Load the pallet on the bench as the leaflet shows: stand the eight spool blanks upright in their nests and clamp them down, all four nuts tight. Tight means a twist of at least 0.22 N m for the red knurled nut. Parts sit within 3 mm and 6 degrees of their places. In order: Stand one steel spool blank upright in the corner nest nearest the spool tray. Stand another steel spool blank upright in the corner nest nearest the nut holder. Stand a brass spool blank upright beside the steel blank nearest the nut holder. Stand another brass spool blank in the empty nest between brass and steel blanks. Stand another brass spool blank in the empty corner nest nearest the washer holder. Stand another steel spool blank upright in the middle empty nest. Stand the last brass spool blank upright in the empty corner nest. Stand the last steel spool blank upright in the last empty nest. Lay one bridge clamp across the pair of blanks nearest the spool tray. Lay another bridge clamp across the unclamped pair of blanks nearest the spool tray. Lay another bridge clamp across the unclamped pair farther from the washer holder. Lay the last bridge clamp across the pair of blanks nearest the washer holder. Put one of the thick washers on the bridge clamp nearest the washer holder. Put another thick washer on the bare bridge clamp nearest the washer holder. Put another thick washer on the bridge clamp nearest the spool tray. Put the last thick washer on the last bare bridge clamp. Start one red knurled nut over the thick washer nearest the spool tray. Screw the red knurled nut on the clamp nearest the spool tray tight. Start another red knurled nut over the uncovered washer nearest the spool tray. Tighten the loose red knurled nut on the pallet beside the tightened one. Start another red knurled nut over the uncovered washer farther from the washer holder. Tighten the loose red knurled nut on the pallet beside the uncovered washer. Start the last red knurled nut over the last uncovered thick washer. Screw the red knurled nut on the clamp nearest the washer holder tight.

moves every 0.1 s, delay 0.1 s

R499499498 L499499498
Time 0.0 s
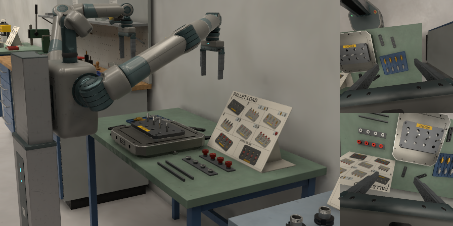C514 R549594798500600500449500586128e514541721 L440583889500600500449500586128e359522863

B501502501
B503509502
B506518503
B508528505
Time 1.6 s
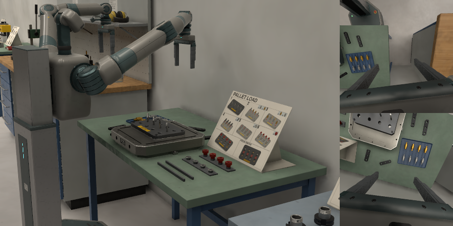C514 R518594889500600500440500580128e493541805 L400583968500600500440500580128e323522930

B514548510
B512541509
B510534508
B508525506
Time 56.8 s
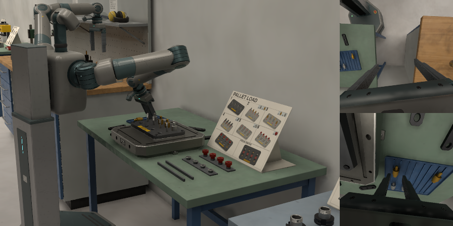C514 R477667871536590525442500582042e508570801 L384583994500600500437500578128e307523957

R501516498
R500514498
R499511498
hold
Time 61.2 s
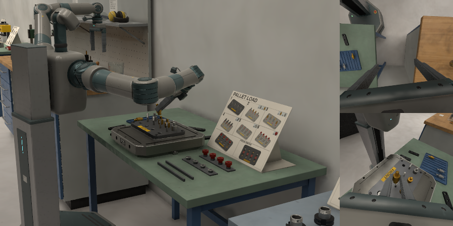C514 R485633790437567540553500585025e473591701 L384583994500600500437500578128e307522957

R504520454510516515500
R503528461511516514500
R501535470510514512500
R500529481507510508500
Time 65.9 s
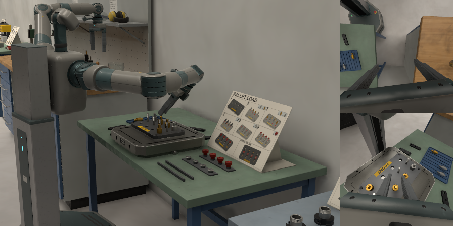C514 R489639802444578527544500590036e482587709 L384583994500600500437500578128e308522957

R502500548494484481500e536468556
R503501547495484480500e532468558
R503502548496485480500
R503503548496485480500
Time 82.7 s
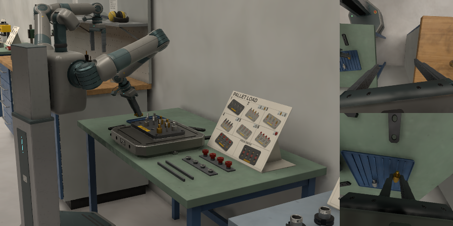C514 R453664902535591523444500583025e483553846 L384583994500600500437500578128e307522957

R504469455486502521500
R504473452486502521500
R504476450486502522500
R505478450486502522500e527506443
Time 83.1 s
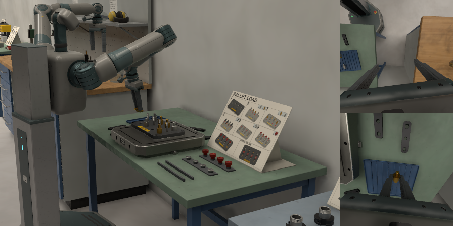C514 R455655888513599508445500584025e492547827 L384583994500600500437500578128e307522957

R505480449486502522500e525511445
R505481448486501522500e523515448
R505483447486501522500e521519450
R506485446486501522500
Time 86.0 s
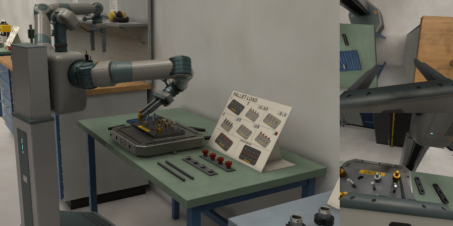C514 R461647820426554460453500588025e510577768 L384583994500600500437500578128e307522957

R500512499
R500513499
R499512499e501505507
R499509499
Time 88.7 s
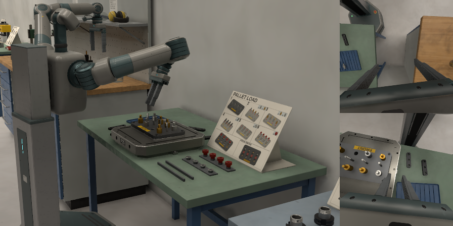C514 R472639849465591479449500586039e506557781 L384583994500600500437500578128e307523957

R515507547515498478500e492482526
R514508546515498478503
R514509545515498479500
R515511545515498479500
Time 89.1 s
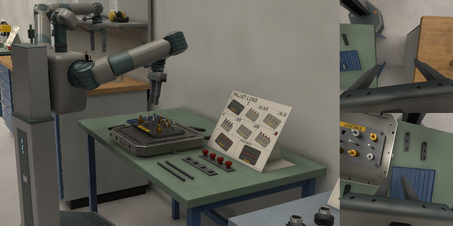C514 R477641865490599493447500585039e504551790 L384583994500600500437500578128e307523957

R515513545515498479500
R515515544515498478500e493496533
R514518543516498478500e493500535
R513520541516498479500
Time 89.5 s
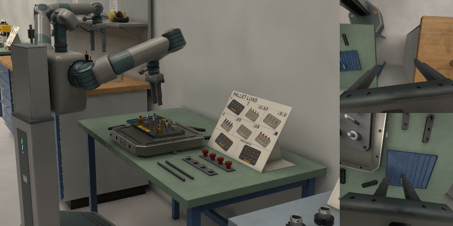C514 R482646879514599508445501584042e502549799 L384583994500600500437500578128e307523957

R512525539516498479500
R511529536516498479500
R509536528515498480500
R506540521514498482500
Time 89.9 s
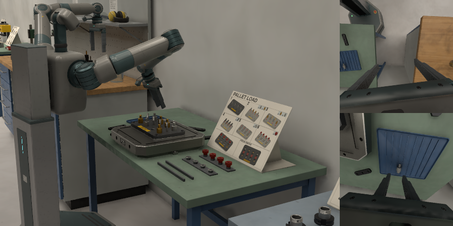C514 R487653892536590524443501583042e500552811 L384583994500600500437500578128e307522957

R503532511511498487500
R501520505
R500509501
hold
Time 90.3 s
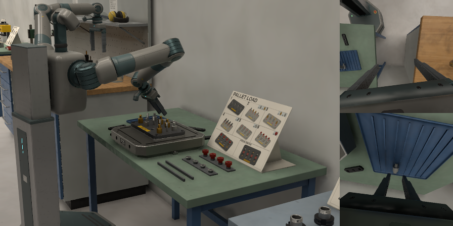C514 R489664898549580535442500581042e501563820 L384583994500600500437500578128e307522957

hold
hold
hold
hold
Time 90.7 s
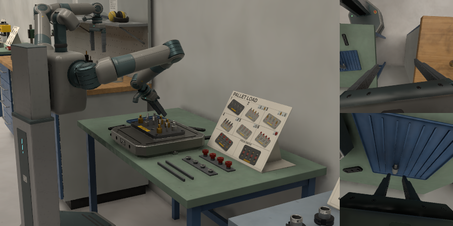C514 R489665898550579536442500581042e501565820 L384583994500600500437500578128e307522957

R500499498
hold
R500499498
R500499497
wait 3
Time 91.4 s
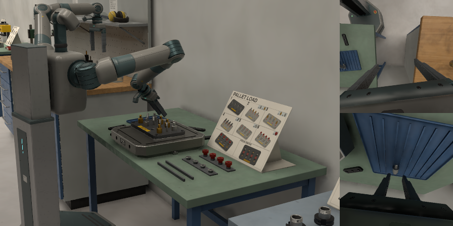C514 R489665898550579536442500581042e501565820 L384583994500600500437500578128e307522957

R500499499
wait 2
R502506497500501500500
R503513496
R503518495e502513503
R503517496
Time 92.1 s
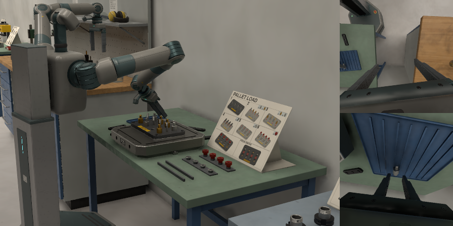C514 R489667897550579535442500582042e502566820 L384583994500600500437500578128e307522957

R502516498
R500515499
R500510499
hold
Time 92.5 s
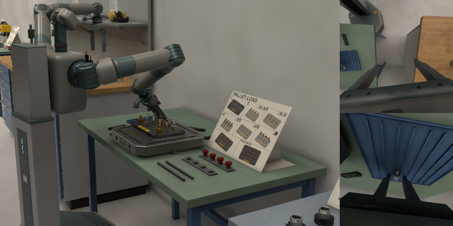C514 R490673897550579535442500582042e502570821 L384583994500600500437500578128e307522957

hold
hold
R500500498500500500460
R500500499500500500460
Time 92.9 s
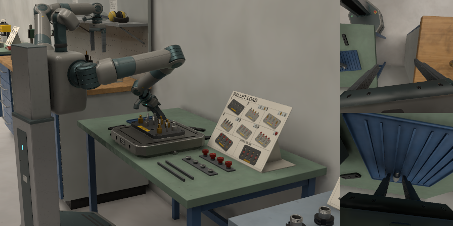C514 R490674897550579535442500582042e502571821 L384583994500600500437500578128e307522957

R500500499500500500467
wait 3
R500486498499500502500
R500472497497501504500
R500454492494501509500
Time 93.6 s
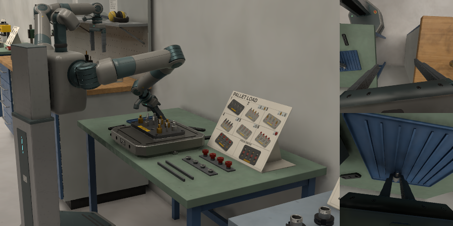C514 R490673897550579535442500582025e502571821 L384583994500600500437500578128e307522957

R498443485491502513500
R497437475488502517500e495441459
R496437465487502519500e495446451
R495441454486502521500
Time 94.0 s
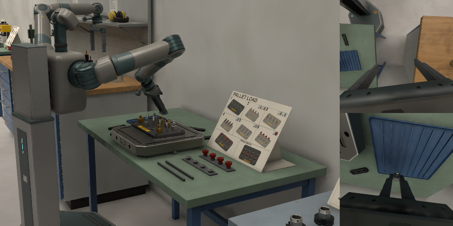C514 R490658893541587527444501583025e501556812 L384583994500600500437500578128e307522957

R494447446486502522500
R493454439486502522500
R492461433486501522500
R492467429486501522500
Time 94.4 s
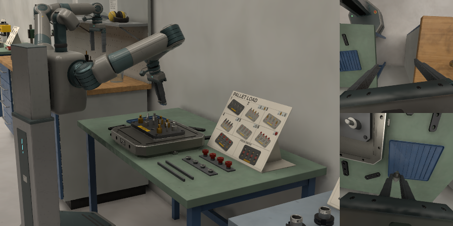C514 R488641877519597512446500584025e501544793 L384583994500600500437500578128e307522957

R492473426485501522500e503506444
R492478425485502522500e502510447
R492483424485502522500e501513449
R492487423485502523500e502519450
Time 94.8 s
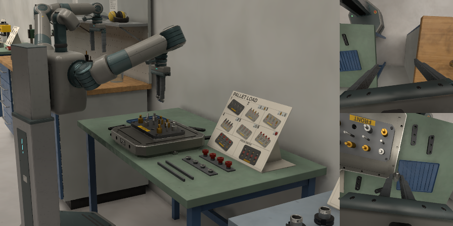C514 R486631854496600498447500585025e501545774 L384583994500600500437500578128e307523957

R492491422485502523500e501521452
R492496421485502523500e500525453
R493500421485502522500e499527455
R493505421486501522500e498531458
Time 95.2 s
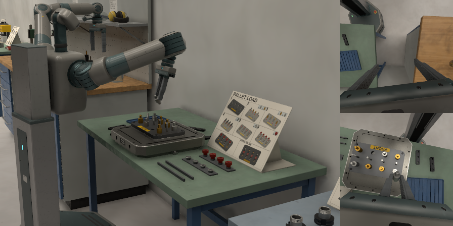C514 R483628830471594483449499586025e501551757 L384583994500600500437500578128e307522957

R492510422486501523500e497533459
R492517424486501523500e496534462
R493525429486502522500
R494537441487501521500
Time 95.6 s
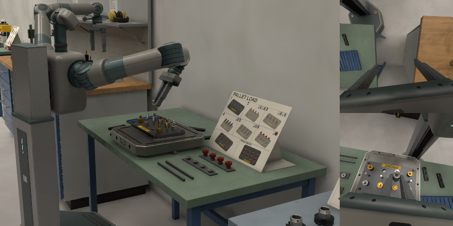C514 R480631806448581472451499587025e499562742 L384583994500600500437500578128e307523957

R495545454488501518500
R497538471491500513500
R498524485
R499511494498500502500
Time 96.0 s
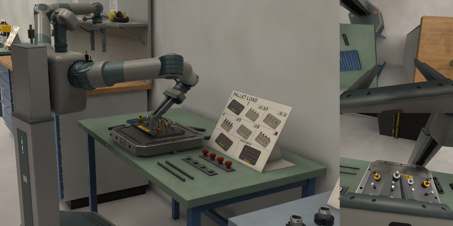C514 R478644790432564464453499588025e500573738 L384583994500600500437500578128e307523957

hold
hold
R499499499
hold
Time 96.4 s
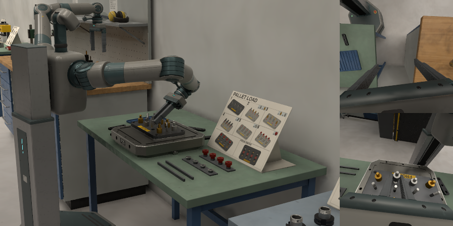C514 R478647789431562463453500588025e500574738 L384583994500600500437500578128e307523957

hold
hold
hold
R498499501
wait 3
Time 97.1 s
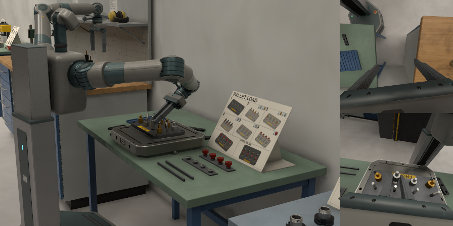C514 R478647789431562463453500588025e500574738 L384583994500600500437500578128e307523957

hold
R499502500
R499506500
R499509500
R499511499
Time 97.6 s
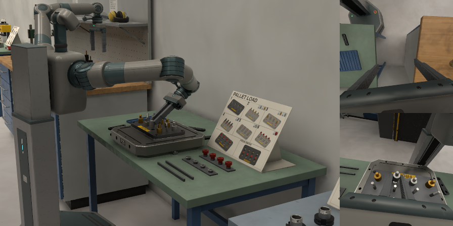C514 R478648789431562463453500588025e501574739 L384583994500600500437500578128e307523957

R499512499
R499512499e502508502
R499510500e502508502
Re501507500
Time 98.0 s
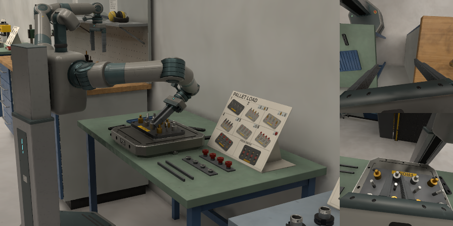C514 R478652789431562462452500588025e501576739 L384583994500600500437500578128e307523957

hold
hold
hold
hold
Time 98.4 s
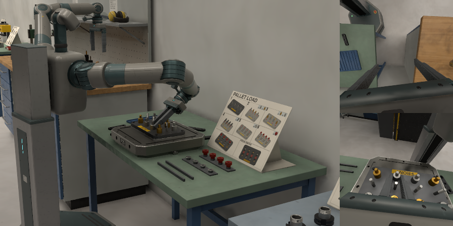C514 R478653789431562463453500588025e501578739 L384583994500600500437500578128e307523957

R499500500500500500511
hold
hold
R499499499
hold
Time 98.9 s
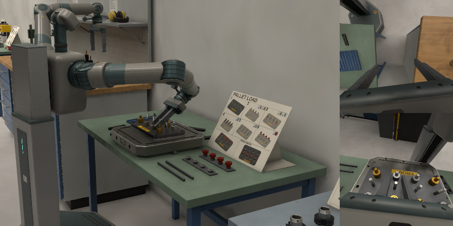C514 R478653789431562462453500588036e501578739 L384583994500600500437500578128e307523957

hold
R498487500501500499500
R497474503501500498500
R491462512503499496500e497481499
R483457523503498494500
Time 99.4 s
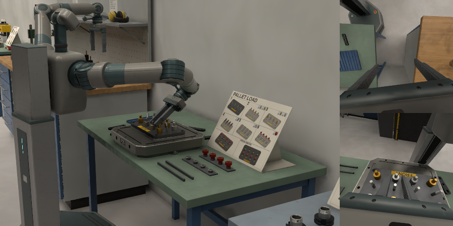C514 R478648790432563463453500588036e501577738 L384583994500600500437500578128e307523957

R475459535504497493500
R469465544505497492503
R465472550505497492500e508472538
R462478553506497492500e508470546
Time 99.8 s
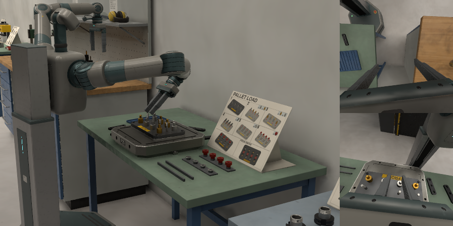C514 R470636801439570464450500586039e501569742 L384583994500600500437500578128e307522957

R460484555506498492500e507470552
R460489557506498492504e506472557
R459493558506498492500e504474562
R459497558506498492500e502476566
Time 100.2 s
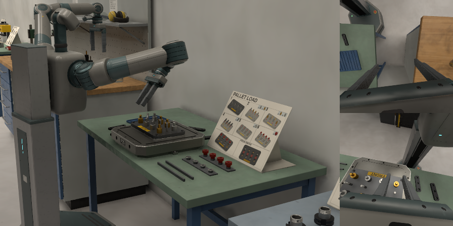C514 R459631819447578466447501585043e504560757 L384583994500600500437500578128e307522957

R459501558507498492500e499479567
R459505558507498493505e495480570
R460510558507498493500e492483573
R460514558507498492500e489486574
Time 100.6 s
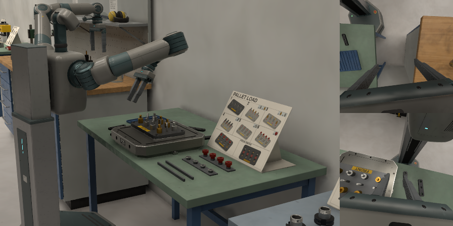C514 R447632838456584469444501583048e504551779 L384583994500600500437500578128e307522957

R461519557507497492500e485490576
R462524555508497492500e482494574
R463531552508497492500e480499572
R466538549508498492500e478504570
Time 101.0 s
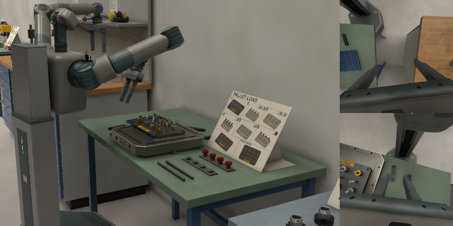C514 R435638857465590473441501581048e500547804 L384583994500600500437500578128e307522957

R470547543508498492500e478510566
R475554537508498493500e478515561
R482562526508497493500
R488563517507497493500
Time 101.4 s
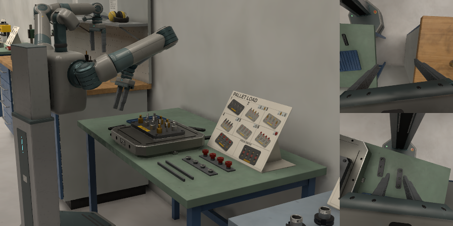C514 R426653871474594479439501579048e493548826 L384583994500600500437500578128e307522957

R493549508
R497530504
R499513501
hold
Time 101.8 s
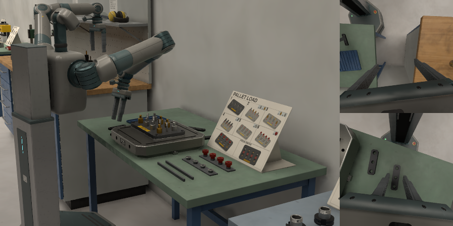C514 R423667874480596483437501578048e490555837 L384583994500600500437500578128e307522957

hold
R499500499501500500500
hold
hold
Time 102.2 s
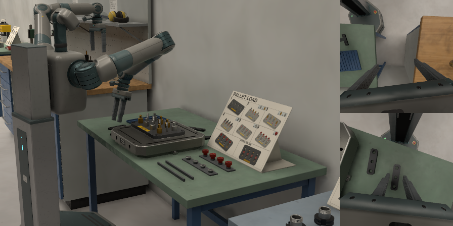C514 R423668874480597483437500578048e490556838 L384583994500600500437500578128e307522957

R501507499
R501514498e500508505
R501518498
R501517498
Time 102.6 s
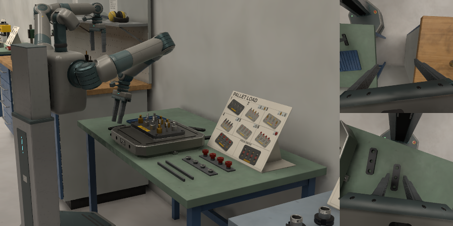C514 R424671874480597484437500578048e490557838 L384583994500600500437500578128e307522957

R500516499
R500514499
R500511499
hold
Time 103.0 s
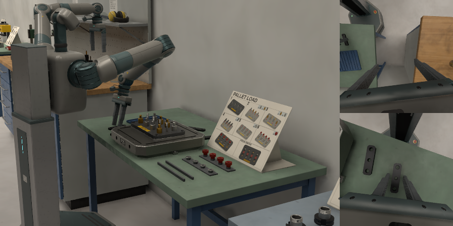C514 R424676874480597484437500578048e490560840 L384583994500600500437500578128e307522957

hold
hold
hold
R500499499500500500460
R500499499500500500460
